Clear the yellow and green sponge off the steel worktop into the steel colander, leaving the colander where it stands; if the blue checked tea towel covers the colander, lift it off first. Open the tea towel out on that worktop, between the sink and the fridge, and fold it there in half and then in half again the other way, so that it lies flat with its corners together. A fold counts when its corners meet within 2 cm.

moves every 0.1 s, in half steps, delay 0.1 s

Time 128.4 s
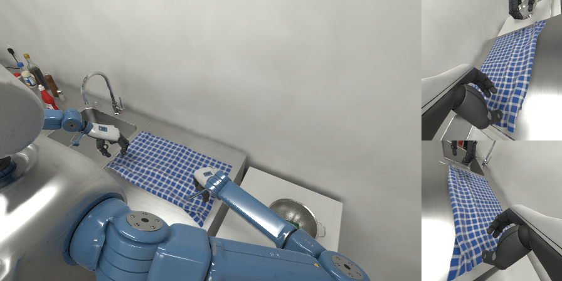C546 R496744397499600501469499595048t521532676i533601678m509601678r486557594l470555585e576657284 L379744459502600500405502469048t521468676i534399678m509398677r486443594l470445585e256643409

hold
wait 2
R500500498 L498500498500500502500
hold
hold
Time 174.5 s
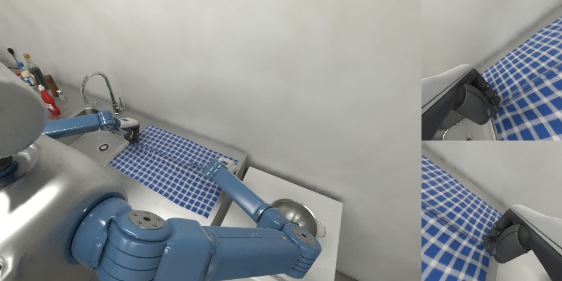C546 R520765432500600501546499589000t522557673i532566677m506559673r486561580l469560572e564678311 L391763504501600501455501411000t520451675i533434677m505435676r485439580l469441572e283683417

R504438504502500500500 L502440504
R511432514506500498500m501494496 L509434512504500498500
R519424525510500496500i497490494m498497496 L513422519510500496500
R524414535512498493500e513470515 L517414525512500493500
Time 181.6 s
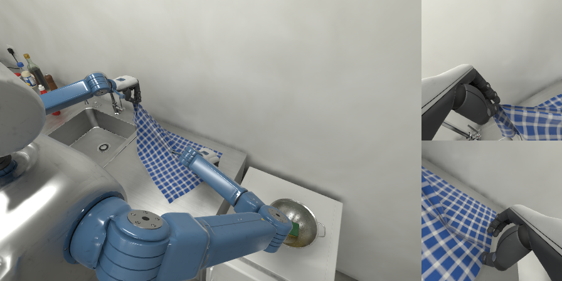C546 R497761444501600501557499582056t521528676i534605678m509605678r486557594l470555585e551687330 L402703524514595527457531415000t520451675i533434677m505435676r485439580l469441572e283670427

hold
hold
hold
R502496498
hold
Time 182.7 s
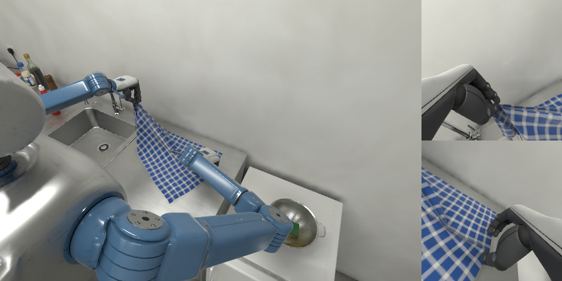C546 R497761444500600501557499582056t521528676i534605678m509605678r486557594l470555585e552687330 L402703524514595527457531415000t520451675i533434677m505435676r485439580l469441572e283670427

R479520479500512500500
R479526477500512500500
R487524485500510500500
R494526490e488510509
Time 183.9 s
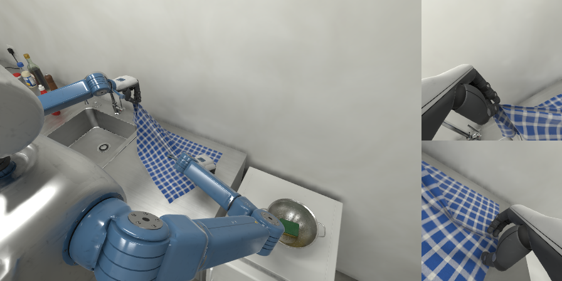C546 R493770440500600500564500577055t520528676i534605678m509605678r486557594l470555585e547693330 L402703524514595527457531415000t520451675i533434677m505435676r485439580l469441572e284670427

Rt502500501
R502512494
hold
Rt503499500
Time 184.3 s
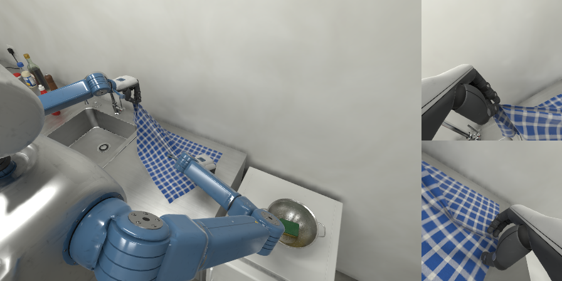C546 R493770440500600500564500577055t520528677i534605678m508605678r486557594l470555585e547693330 L402703524514595527457531415000t520451675i533434677m505435676r485439580l469441572e284670427

Rt502501500i500499500m500500501
Rt501505500i500496500m500496500
Ri500495500m500496500
Ri500495500m500495500
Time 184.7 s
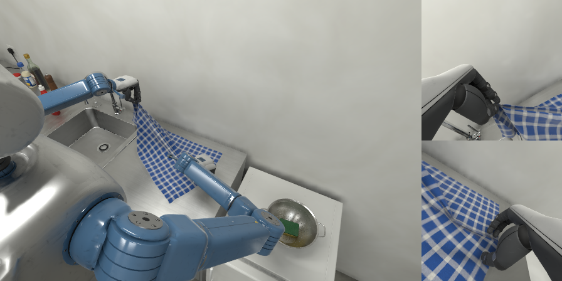C546 R493770440500600500564500577051t520529677i534601678m508602678r486557594l470555585e547693330 L402703524514595527457531415000t520451675i533434677m505435676r485439580l469441572e284670427

R502512494502502498500t501506500i500495500m501496500
Ri500495500m501496500
Rt501506500i500495500m500496500
Rt501506500i500495500m500496501
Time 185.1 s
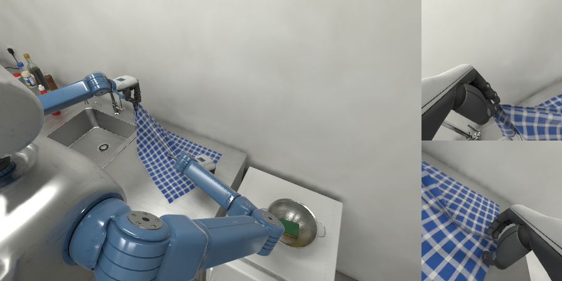C546 R493770440499600500564501577044t520531677i534595678m509597677r486557594l470555585e547693330 L402703524514595527457531415000t520451675i533434677m505435676r485439580l469441572e284670427

Rt501507500i500495500m500496501
Rt501508499i500495500m500496500
Rt501509499i500495500m500495500
Ri500495500m500495500
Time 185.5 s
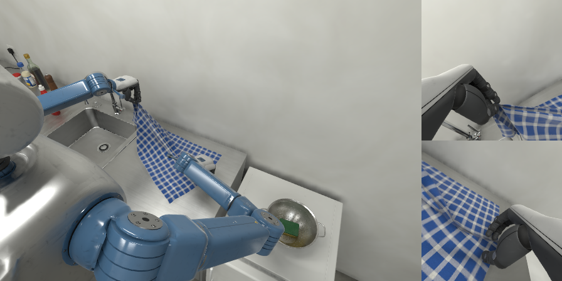C546 R493770440499600500564501577038t520531677i534590678m509592678r486557594l470555585e547693331 L402703524514595527457531415000t520451675i533434677m505435676r485439580l469441572e284670427

Ri500495500m500496500
Rt501508500i500495500m500496500
Ri500495500m500496501
Rt501508500i499494500m500496501
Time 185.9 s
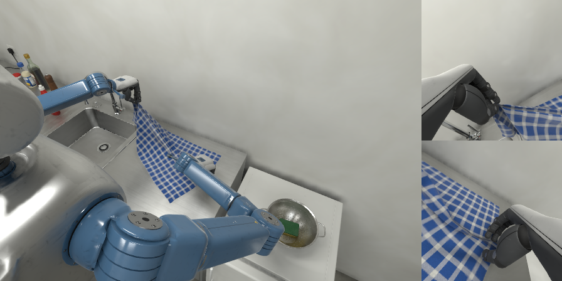C546 R493770440499600500564501577027t520536677i534583678m509586678r486557594l470555585e547693331 L402703524514595527457531415000t520451675i533434677m505435676r485439580l469441572e284670427

Rt501509499i499494500m500495500
Rt501510499i500494500m500495500
Rt501510499i500494500m500495500
Ri500494499m500495500
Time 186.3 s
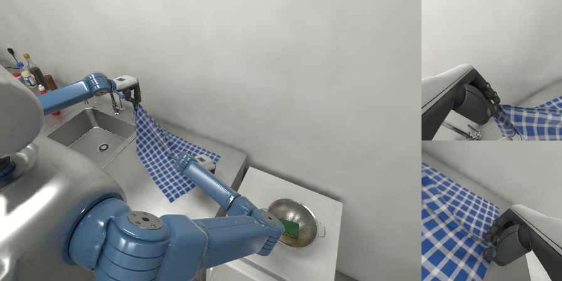C546 R493770440499600500564501577017t520540677i534577678m509580678r486557594l470555585e547693331 L402703524514595527457531415000t520451675i533434677m505435676r485439580l469441572e284670427

Rt501509499i500494499m500495500
Rt501509499i500495499m500495500
Ri500497500m500495500
Rt501509499m500495500
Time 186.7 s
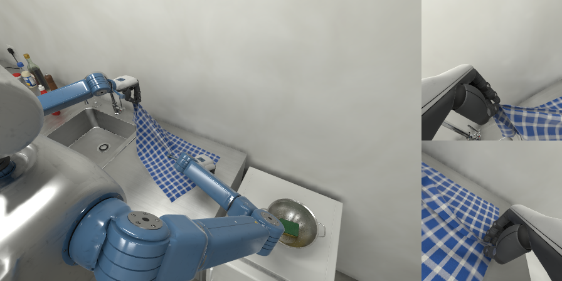C546 R493770440499600500564500577006t521545677i534570678m509574678r486557594l470555585e547693330 L402703524514595527457531415000t520451675i533434677m505435676r485439580l469441572e284670427

Rt500508499
Rt500508499
Rt500508499
Rt500509499
Rt500509499
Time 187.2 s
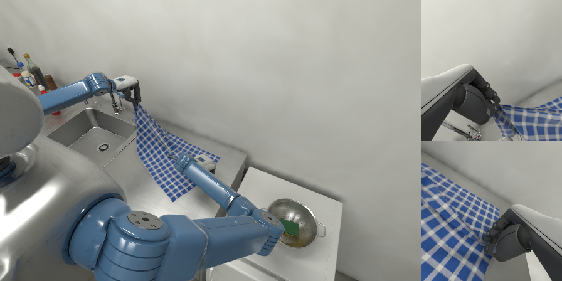C546 R493770440499600500564500577000t521549678i534570678m509570678r486557594l470555585e547693330 L402703524514595527457531415000t520451675i533434677m505435676r485439580l469441572e284670427

Rt500510499
Rt500511499
Rt500512499
Rt501513498
Rt502518494i498495498m499494497r500500498l500500499
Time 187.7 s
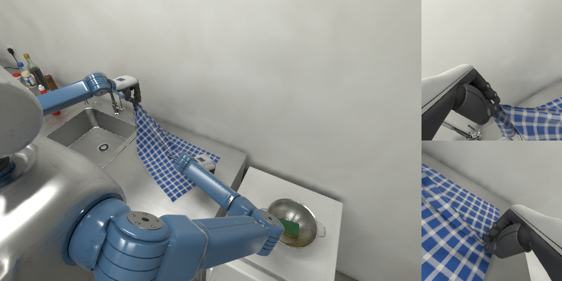C546 R492770440499600500564500577000t521551679i534570678m509571679r486557594l470555585e546693330 L402703524514595527457531415000t520451675i533434677m505435676r485439580l469441572e284670427

Rt503531489i496489496m498488494r500500496l501501497
Rt505542482i495484493m498482490r500500496l501501496
Rt505542482i495483493r500500496l501501496
Rr500500496l501501496
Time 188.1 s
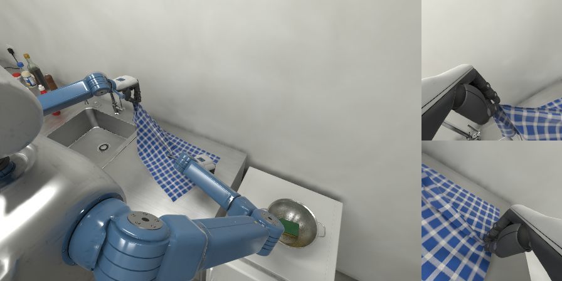C546 R492770440499600500564500577000t520552679i533568677m507570678r486557590l470556581e546693330 L402703524514595527457531415000t520451675i533434677m505435676r485439580l469441572e284670427

Rr500500496
Rt505542483r500501496l500501497
Rr500501496l500501497
Rr499501496l500501497
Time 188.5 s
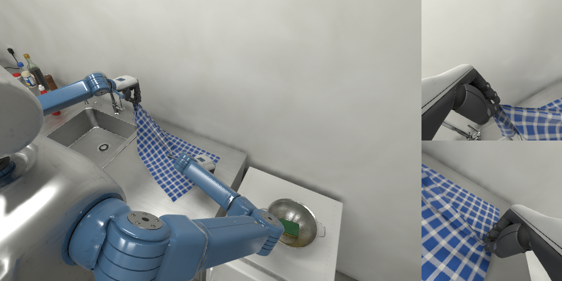C546 R492770440499600500564500577000t520553678i533568677m506569678r486558585l470558577e546693330 L402702524514595527457531415000t520451675i533434677m505435676r485439580l469441572e284670427

Rr499501496l500501497
Rl500501497
R508500496r500502498
R508484496r500502498
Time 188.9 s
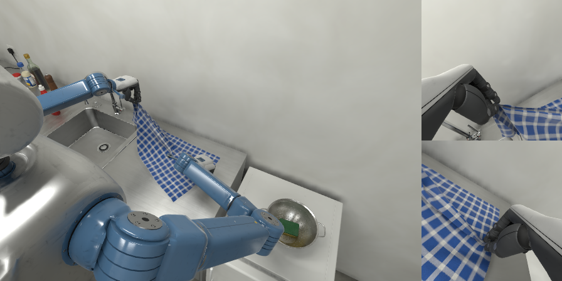C546 R492770440499600500564500577000t520553678i533568677m506569678r486558581l469559574e546693330 L402703524514595527457531415000t520451675i533434677m505435676r485439580l469441572e284670427

R504464496l500500499
R500450496r499502499e511480512
R502446498
R506446500
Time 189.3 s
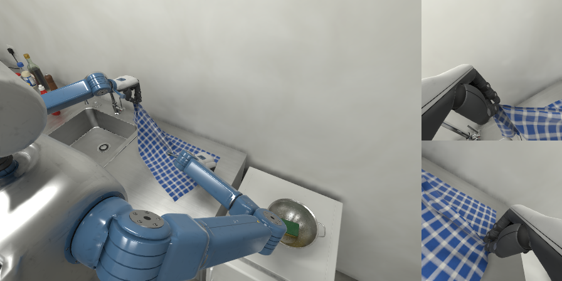C546 R493763440500600501564499576000t520553678i533568677m506569678r486561580l469559572e549690331 L403703524514595527457531415000t520451675i533434677m505435676r485439580l469441572e283670427

R512446503502498498500
R522444507504496498500
R537438512506492496500e528464499
R549432516508492494500e534458494
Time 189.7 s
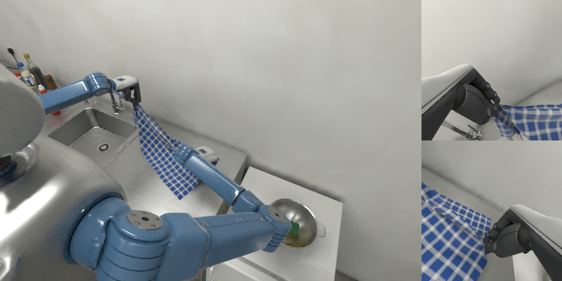C546 R496753441502600503563497577000t520553678i533568677m506569678r485561580l469559572e551687331 L402703524514595527457531415000t520451675i533434677m505435676r485439580l469441572e283670427

R553430518510492494500e534458490
R553430518510492494500e533460486
R553430518510490494500e531460486
R551430518510490496500e529462485
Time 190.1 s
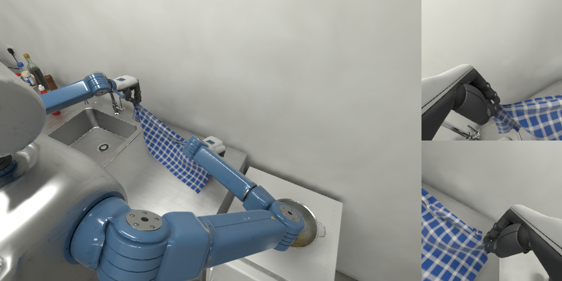C546 R507738446506599509558489581000t520553678i533568677m506569678r485561580l469559572e559678329 L403703524514595527457531415000t520451675i533434677m505435676r485439580l469441572e284670427

R553430518512492493500e527462485
R553430518512492493500
R553430518510492494500
R553430518510492494500
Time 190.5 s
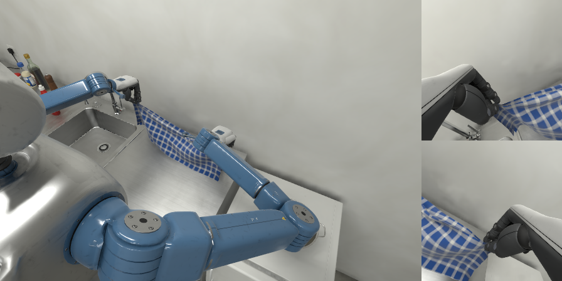C546 R518724452510598517552480583000t520553678i533568677m506569678r485561580l469559572e565669325 L402703524514595527457531415000t520451675i533434677m505435676r485439580l469441572e283670427

R551432518512492493500
R549436516510492496500e521464483
R541446512508494496500e516468491
R530460507506496496500
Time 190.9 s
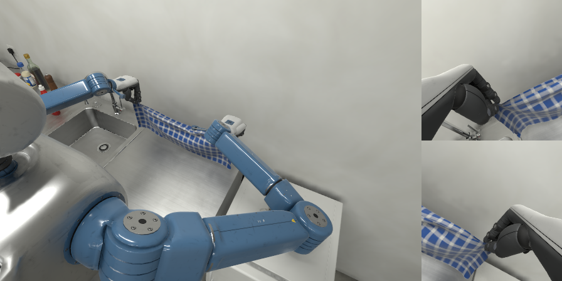C546 R529710456513596524545473585000t520553678i533568677m506569678r485561580l469559572e570662321 L403703524514595527457531415000t520451675i533434677m505435676r485439580l469441572e283670427

R514480503
R506492500504500500500
hold
hold
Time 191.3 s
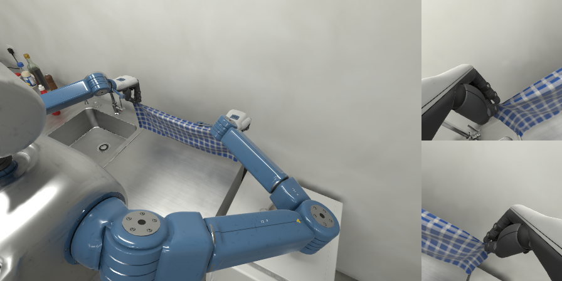C546 R533704458514595527543469585000t520553678i533568677m506569678r485561580l469559572e572659319 L403703524514595527457531415000t520451675i533434677m505435676r485439580l469441572e283670427

hold
hold
R500498496
hold
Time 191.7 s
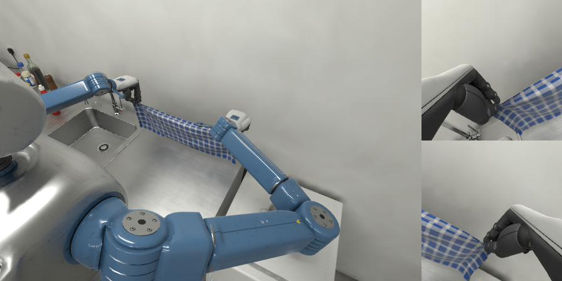C546 R533704458514595528543469585000t520553678i533568677m506569678r485561580l469559572e572659319 L403703524514595527457531415000t520451675i533434677m505435676r485439580l469441572e283670427

R500498496
hold
hold
R500498496
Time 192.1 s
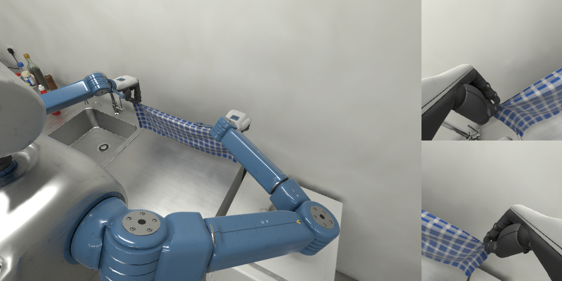C546 R533705458514595528543469585000t520553678i533568677m506569678r485561580l469559572e572659319 L403703524514595527457531415000t520451675i533434677m505435676r485439580l469441572e283670427

hold
hold
hold
hold
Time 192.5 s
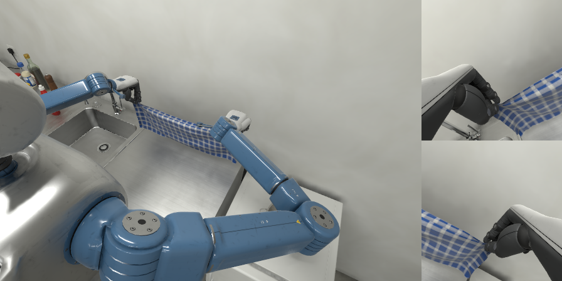C546 R533705458514595528543469585000t520553678i533568677m506569678r485561580l469559572e572659319 L403703524514595527457531415000t520451675i533434677m505435676r485439580l469441572e283670427

hold
hold
hold
hold
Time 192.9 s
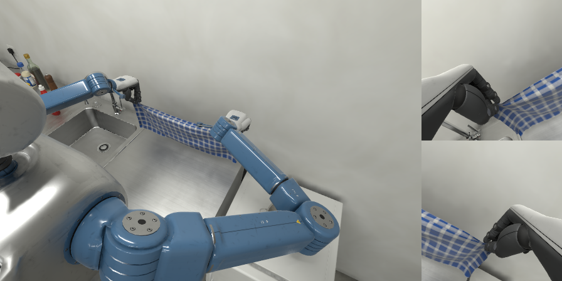C546 R533705458514595528543469585000t520553678i533568677m506569678r485561580l469559572e572659319 L403703524514595527457531415000t520451675i533434677m505435676r485439580l469441572e283670427

hold
R495510484 L493508484
R489522473 L487522473
R482538457 L480536457
